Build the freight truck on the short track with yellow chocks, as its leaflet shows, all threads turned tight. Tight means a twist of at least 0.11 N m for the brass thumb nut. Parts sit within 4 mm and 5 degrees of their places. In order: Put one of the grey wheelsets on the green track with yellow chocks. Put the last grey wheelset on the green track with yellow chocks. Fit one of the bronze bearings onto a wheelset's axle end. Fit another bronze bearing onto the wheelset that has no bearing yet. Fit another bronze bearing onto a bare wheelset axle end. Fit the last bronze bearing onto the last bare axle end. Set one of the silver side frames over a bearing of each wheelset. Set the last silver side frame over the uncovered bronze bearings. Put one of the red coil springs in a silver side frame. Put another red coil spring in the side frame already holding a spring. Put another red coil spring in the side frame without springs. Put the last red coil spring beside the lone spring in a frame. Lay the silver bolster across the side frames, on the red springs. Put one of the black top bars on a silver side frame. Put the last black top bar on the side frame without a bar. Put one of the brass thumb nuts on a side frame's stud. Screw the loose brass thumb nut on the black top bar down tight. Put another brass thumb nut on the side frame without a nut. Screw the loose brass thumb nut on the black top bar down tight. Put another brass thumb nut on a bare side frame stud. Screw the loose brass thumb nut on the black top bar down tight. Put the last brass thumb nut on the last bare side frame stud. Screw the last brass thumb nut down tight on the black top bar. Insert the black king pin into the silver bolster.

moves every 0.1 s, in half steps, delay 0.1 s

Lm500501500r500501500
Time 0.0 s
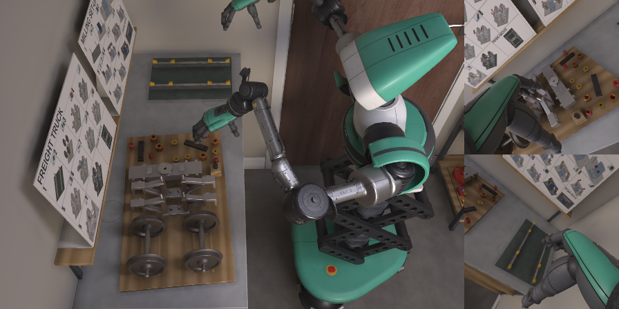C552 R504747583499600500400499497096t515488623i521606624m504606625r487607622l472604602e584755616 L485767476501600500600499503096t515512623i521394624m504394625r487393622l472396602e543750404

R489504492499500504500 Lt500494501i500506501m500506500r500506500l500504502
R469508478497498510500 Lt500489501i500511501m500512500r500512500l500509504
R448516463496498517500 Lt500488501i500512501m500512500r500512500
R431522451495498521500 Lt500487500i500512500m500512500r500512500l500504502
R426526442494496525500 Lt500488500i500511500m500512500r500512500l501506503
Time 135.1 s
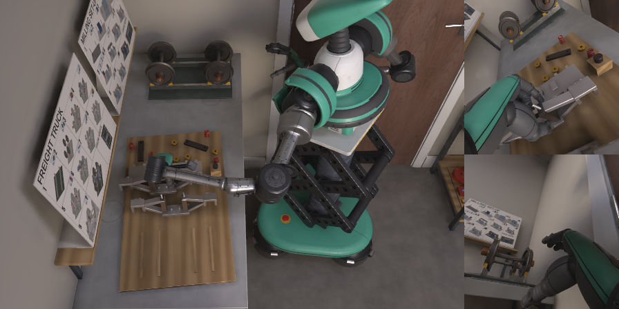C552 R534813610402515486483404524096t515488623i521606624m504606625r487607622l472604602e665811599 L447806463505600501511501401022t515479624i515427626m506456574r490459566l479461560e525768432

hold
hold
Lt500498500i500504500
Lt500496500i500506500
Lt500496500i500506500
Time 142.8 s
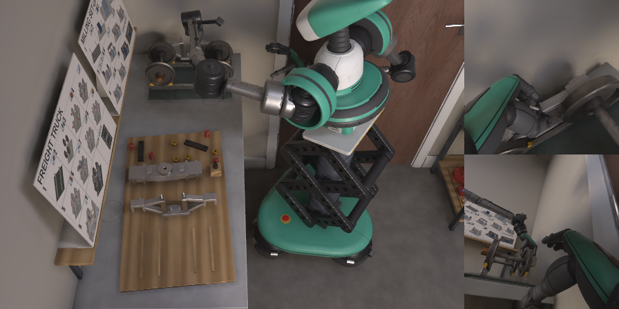C552 R534813610402515486482404524096t515488623i521606624m504606625r487607622l472604602e665811599 L462799621498600497502497400009t515470624i515437625m506455562r490457556l478458550e479747515

L501496498
hold
L501496498502500501500
hold
hold
hold
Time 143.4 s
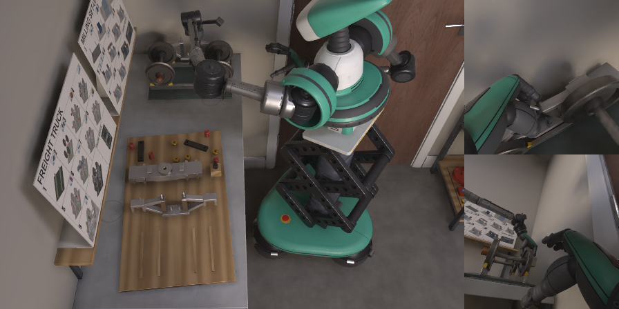C552 R534813610402515486482404524096t515488623i521606624m504606625r487607622l472604602e665811599 L462799621498600498502498400009t515471624i515438625m506455562r490457556l478458550e479747515

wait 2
Lt500479493i504521492
L501498498500500500500t500490497i502510497
Lt500501500i499500500
Li499499500
Lt500502500i500499500
Lt500502500i500499500
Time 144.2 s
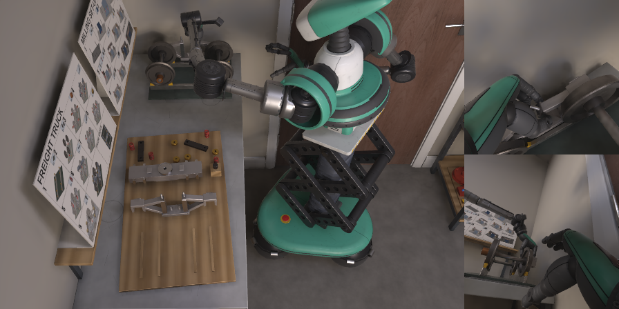C552 R534813610402515486482404524096t515488623i521606624m504606625r487607622l472604602e665811599 L461799621498600498502498400012t515472624i515435626m506455562r490457556l478458550e479747515

Lt500503500i500498500
Lt500507500i500491499m500500502r500502503l500501501
Li500492499m500501508r500502506l501502505
Li500495500r500501504l501503505
Lm500500511r500499505l501502505
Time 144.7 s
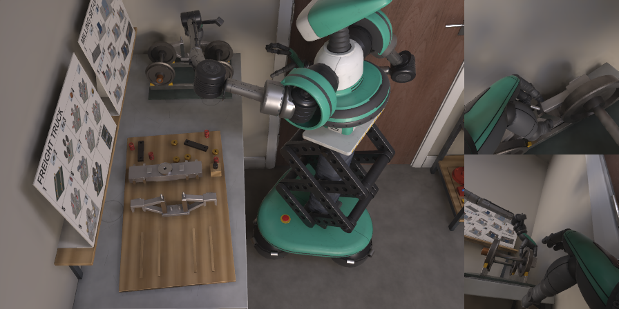C552 R534813610402515486482404524096t515488623i521606624m504606625r487607622l472604602e665811599 L462799621498600498502498400021t515478624i515428625m506456565r490459558l478459552e479747515

L499496502m500499510r500500505l500500503
L498492503497500500500m500499508r500501505l500500503
L498474503m500500503
L497454500m500500499l500500502
L500438497m500500497
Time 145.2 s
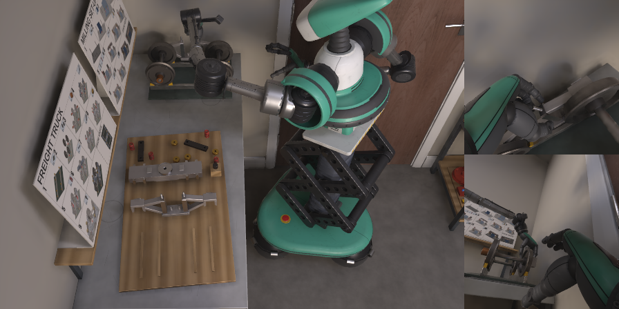C552 R534813610402515486482404524096t515488623i521606624m504606625r487607622l472604602e665811599 L461796621498600497502497400024t515480624i515427626m506456578r490460566l478461558e479746517

L502430494m500501498
L506432475500494503500m500500498e502466472
L513436448502486504500m500500498l501500500e499460436
L519440425504480505500e502458414
L522442413504476505500
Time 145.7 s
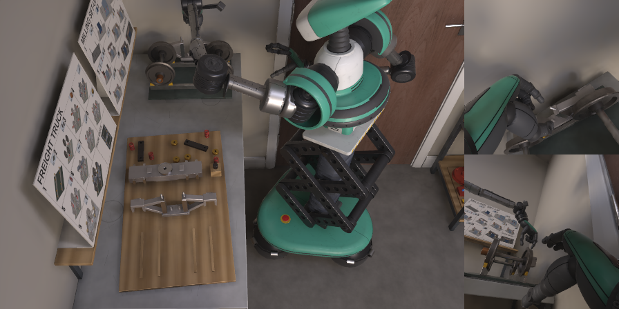C552 R534813610402515486482404524096t515488623i521606624m504606625r487607622l472604602e665811599 L462779615496600497507498400023t515480624i515427626m506456575r490460566l478461559e480739510

L521454405503472502500
L519464401503468500500
L515480396502466497500
L511490395505466496500
L509496394506464495500
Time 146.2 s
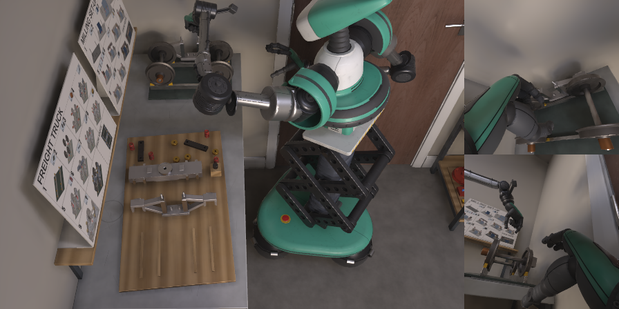C552 R534813610402514486483404524096t515488623i521606624m504606625r487607622l472604602e665811599 L468768587495600501537503407023t515480624i515427626m506456574r490460566l479461559e484735477

L510500392505464493500e534528407
L509500394503464495500e538532415
L509498394503464495500e542542420
L509498394503464495500
L509498394503462495500
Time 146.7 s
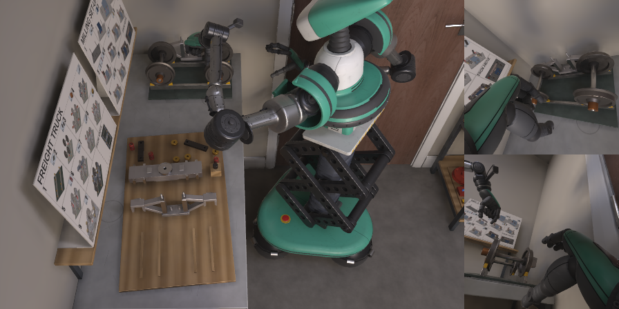C552 R534813610402514486483404524096t515488623i521606624m504606625r487607622l472604602e665811599 L470767561497600506563506423023t515480624i515427626m506456574r490460566l479461559e492743457

L509498394503462495500
L508498395503464495500
L506498399503464495500
L502500404502464494500
L499502411502462494500
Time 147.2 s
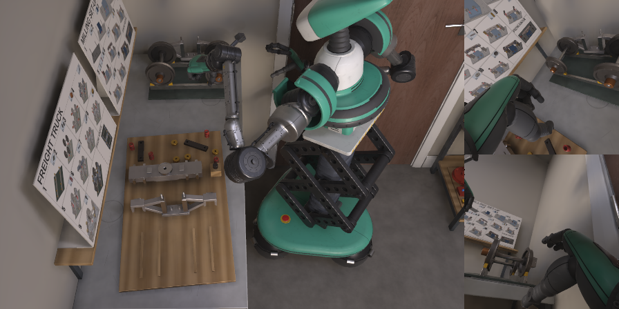C552 R534813610402514486483404524096t515488623i521606624m504606625r487607622l472604602e665811599 L472767530498599511588507453023t515480624i515427626m506456574r490460566l479461559e510763439

L496502416502462494500e538542485
L491502420499464494500e530538489
L488502423499464494500e531524488
L486502426500462493500e532512486
L486502429500462493500e527508490
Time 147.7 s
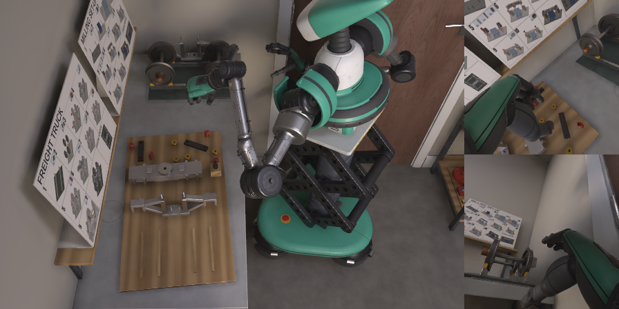C552 R534813610402515486482404524096t515488623i521606624m504606625r487607622l472604602e665811599 L470767508499599513599503486023t515480624i515427626m506456574r490460566l479461559e520772434

L484502432499464494500e528500488
L482504436499464494500e533486484
L481502437499462494500e534476483
L482504438499462494500e529476486
L482502438499464494500e526476487
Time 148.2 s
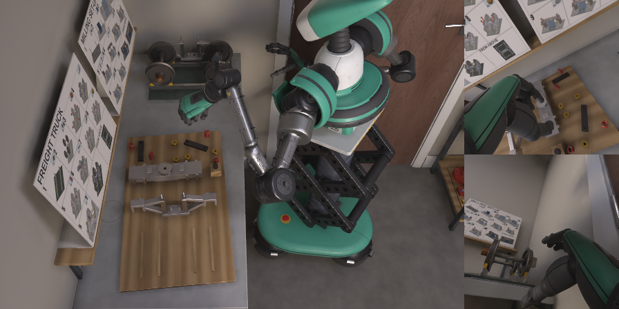C552 R534813610402514486483404524096t515488623i521606624m504606625r487607622l472604602e665811599 L465768490500599514598497521023t515480624i515427626m506456574r490460566l479461559e529769431

L482502438499464494500e529472491
L482502438501464496500e529468491
L482504438501462496500e525464493
L482504438499462494500e522462493
L480502439499464494500e522460493
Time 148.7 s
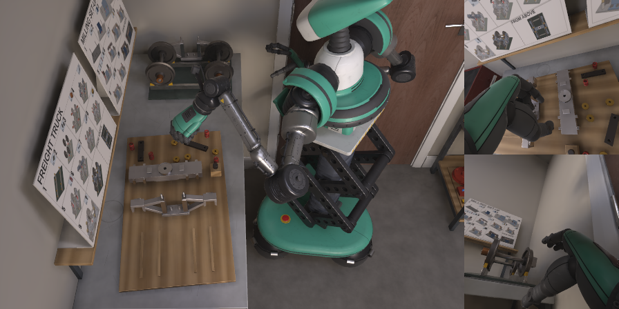C552 R534813610402514486483404524096t515488623i521606624m504606625r487607622l472604602e665811599 L460769473500599514584492553023t515480624i515427626m506456574r490460566l479461559e536760428

L481504440501464496500e522456496
L482506443500464497500e514456500
L483508448497464498500e510452503
L481510455497464498500e504448505
L480514459497462498500e499448509
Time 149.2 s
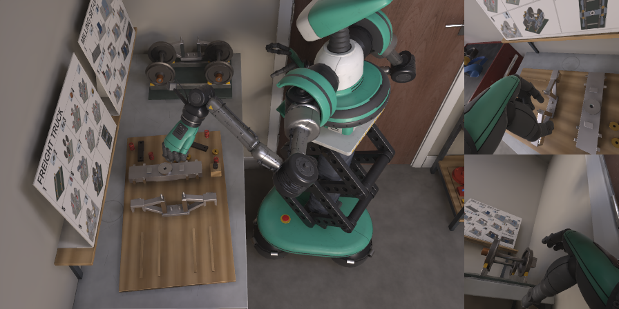C552 R534813610402514486483404524096t515488623i521606624m504606625r487607622l472604602e665811599 L456771459500599514564490576023t515480624i515427626m506456574r490460566l479461559e539750428

L481516465496462499500e490456510
L480518469496464499500e485464511
L481520472494464501500e479468512
L481522475494464501500e474470513
L480522476493464500500e468472514
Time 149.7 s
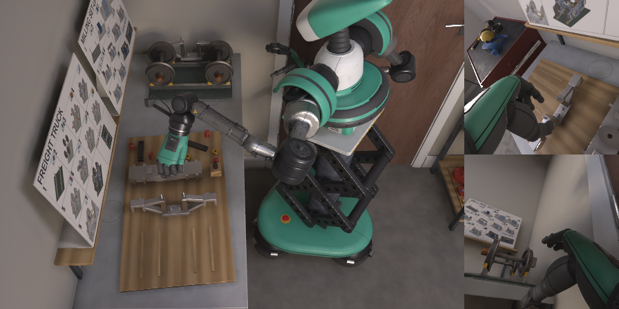C552 R534813610402515486482404524096t515488623i521606624m504606625r487607622l472604602e665811599 L450776448497600509530493595023t515480624i515427626m506456574r490460566l479461559e534737431

L480524476493464500500e464476516
L479526478493464500500e463476521
L482530480494468501500e466476520
L484536484494472501500e467490516
L489536487497480500500
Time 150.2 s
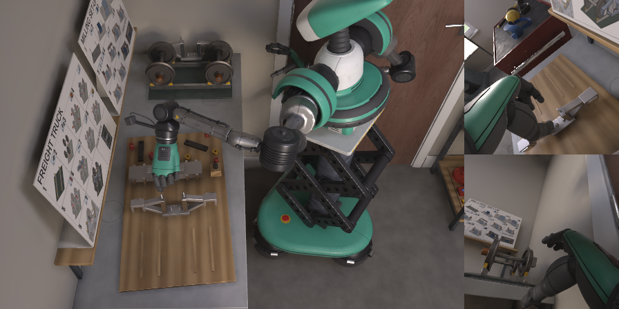C552 R534813610402515486482404524096t515488623i521606624m504606625r487607622l472604602e665811599 L445783442496600502500498600023t515480624i515427626m506456574r490460566l479461559e526732436

L496534492498490499500
L500522497
hold
L500500500
hold
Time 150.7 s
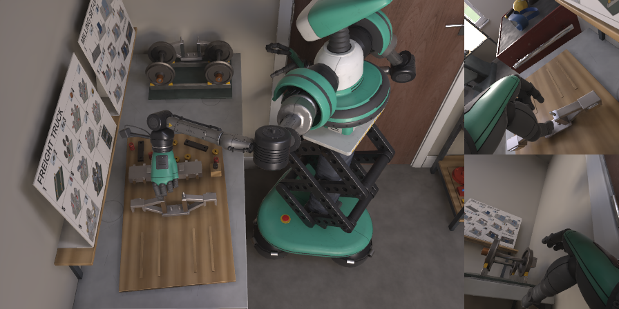C552 R534813610402515486483404524096t515488623i521606624m504606625r487607622l472604602e665811599 L443790440496600500490500599023t515480624i515427626m506456574r490460566l479461559e522733437

L500500500i500501500
L500512500500500503500t500499500
L501532498500498503500
L503544500
L500548500
L500548500
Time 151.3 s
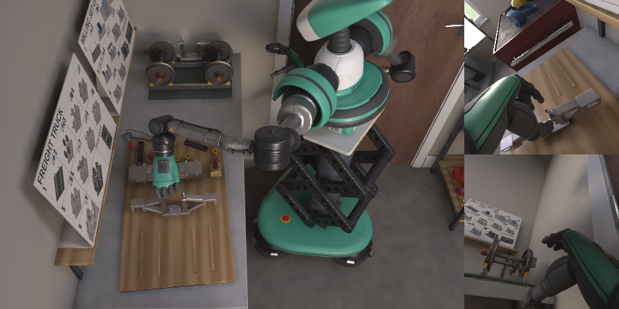C552 R534813610402515486483404524096t515488623i521606624m504606625r487607622l472604602e665811599 L443797440495600500489500599022t515479624i515428626m506456574r490460566l479461559e522734437

L500544500
L498532499
L496518499
L497510500
hold
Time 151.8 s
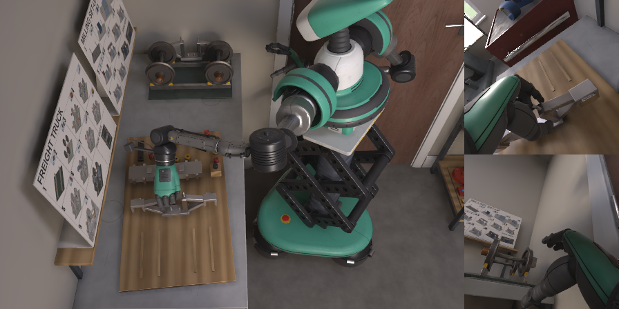C552 R534813610402515486483404524096t515488623i521606624m504606625r487607622l472604602e665811599 L443806440495600500489500599022t515479624i515428626m506456574r490460566l479461559e520736437

L500500500
hold
Li500501500
Lt500495500i500506500
hold
Li500506500
Lt500496500i500506500
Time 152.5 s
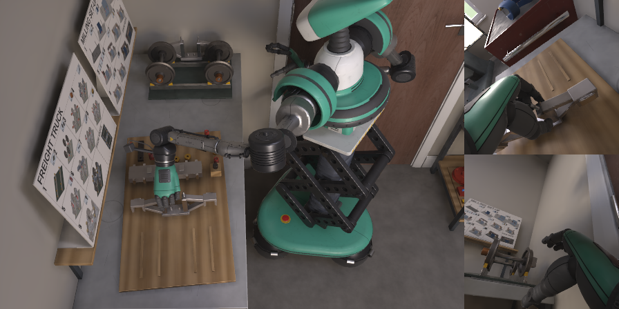C552 R534813610402515486483404524096t515488623i521606624m504606625r487607622l472604602e665811599 L443806440495600500489500599015t515475624i515433626m506456574r490460566l479461559e520736437

Lt500496500i500506500
Li500506500
Lt500499500i500503499
Lt501491497i502511496m500500499r500500499l500500499
Lt501482495i503519493m500500497r500500497l500500497
Lt502477492i504523491
